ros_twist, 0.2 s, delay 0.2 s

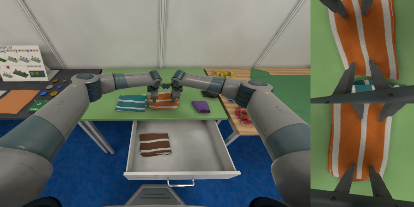R 761 -135 828, 31 0 -95, 95 1 31, 40. L 760 8 829, 32 1 -95, -95 -1 -32, 40. Base. Head 0 48. Camera 137 -1 1468, 67 0 -75, 0 -100 0

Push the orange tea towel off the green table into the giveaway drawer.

right_twist: {linear: {x: 0.000, y: 0.005, z: 0.005}, angular: {x: 0.00, y: 0.00, z: 0.00}}
right_gripper: {position: 0.040}
left_twist: {linear: {x: -0.005, y: 0.005, z: 0.000}, angular: {x: 0.00, y: 0.00, z: 0.00}}
left_gripper: {position: 0.040}
cmd_vel: {linear: {x: 0.000, y: 0.000}, angular: {z: 0.00}}
head: {pan: 0.00, tilt: 0.00}
